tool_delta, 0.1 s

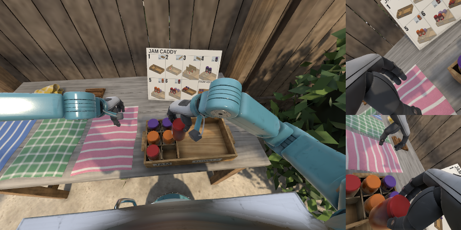R 23 387 251, 0 100 0, -70 0 71, 43, tips 15 17 124, 21 74 125, 4 75 125. L -231 438 321, 0 100 2, 6 2 -100, 61, tips 15 -9 125, 21 -84 126, 4 -85 125. Base. Camera 1396, 0 80 60, 100 0 0

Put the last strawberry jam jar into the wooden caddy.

R539491500500500494485t503535490i499477494m501488497 L500500500500500500501t500500500i500500500m500500500 B500500500
